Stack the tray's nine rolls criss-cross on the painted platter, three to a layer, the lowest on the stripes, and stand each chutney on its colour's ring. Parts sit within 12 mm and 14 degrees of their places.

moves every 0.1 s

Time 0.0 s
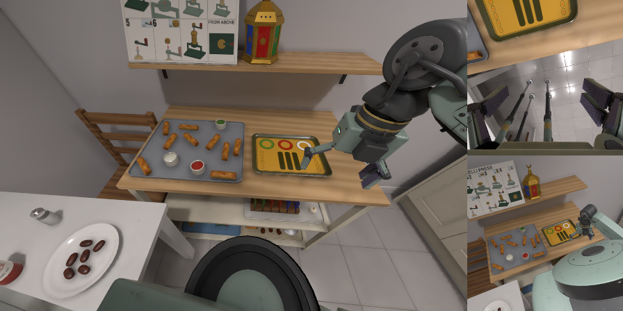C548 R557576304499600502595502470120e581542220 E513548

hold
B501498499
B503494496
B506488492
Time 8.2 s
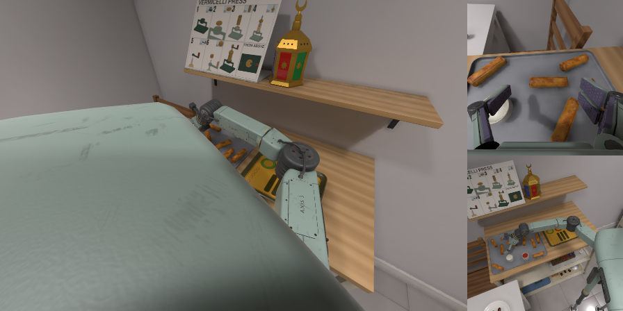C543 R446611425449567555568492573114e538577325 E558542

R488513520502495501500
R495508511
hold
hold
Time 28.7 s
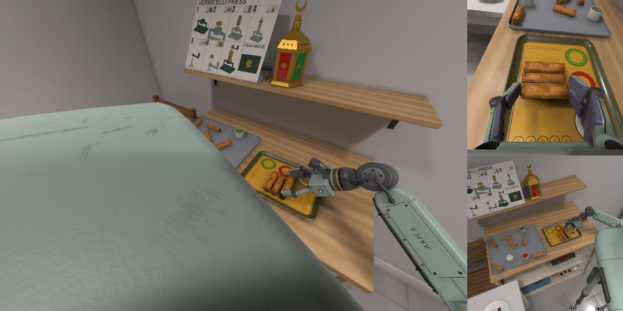C543 R550617339442569544555492583084e601600226 E558542

R500515501
R500511500500500500521
R500507500
hold
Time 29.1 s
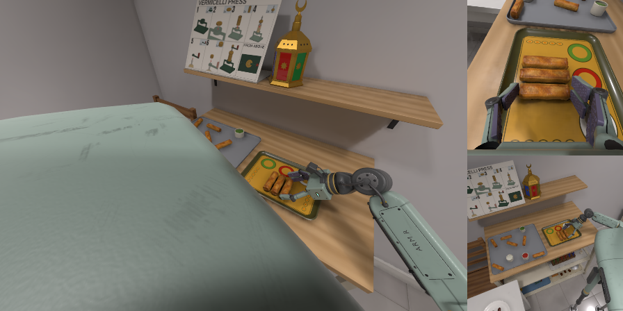C543 R550621339442569544554492584094e600602226 E558542

hold
hold
hold
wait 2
R501494499
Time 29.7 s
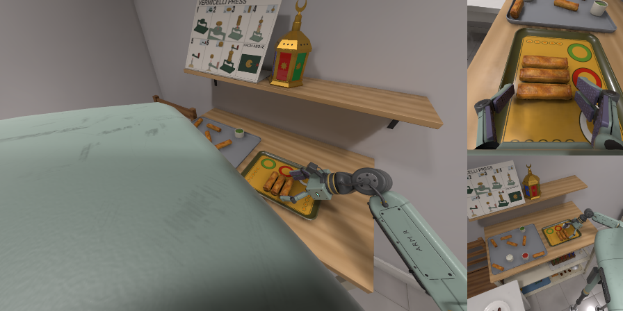C543 R550621339442569544554492583105e600602226 E558542

R501486499
R502477499
R503471498
R503473498
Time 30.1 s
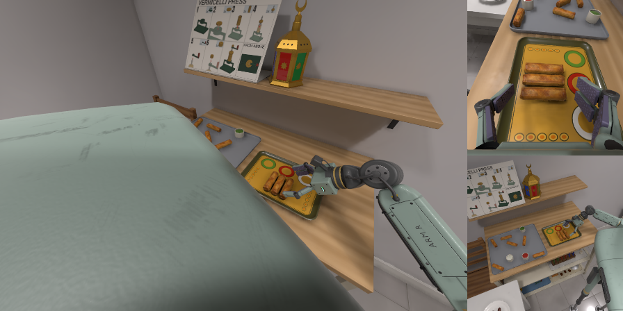C543 R551612338443569544555492583105e601597226 E558542

R501481499
R500490500
R500497500
hold
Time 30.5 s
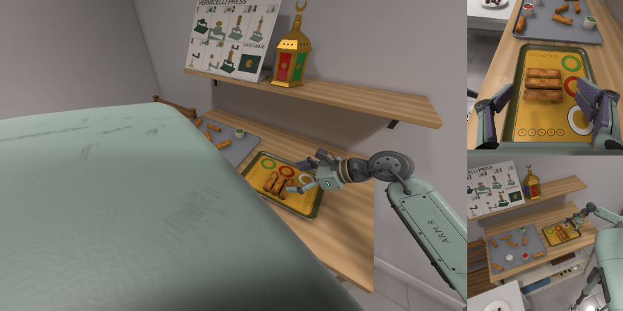C543 R552606338442569544555492583105e602594227 E558542

hold
hold
B495505496
B487513490
B479523483
